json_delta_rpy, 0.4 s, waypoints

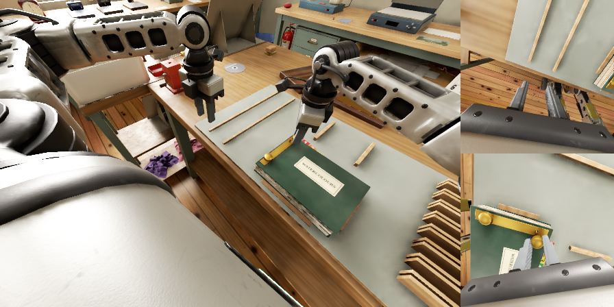R 484 98 84, 0 1 -100, 95 31 0, 22. L 361 342 122, 0 0 -100, -7 -100 0, 35. Base. Head 38 52. Camera 99 46 432, 49 38 -79, 62 -79 0

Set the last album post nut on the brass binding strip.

{"right": {"position": {"x": -1.2, "y": 5.8, "z": -1.5}, "grip": 0.00}, "left": {"position": {"x": -0.4, "y": 0.6, "z": 0.0}, "rotation": {"roll": 0.0, "pitch": 0.0, "yaw": -0.1}}}
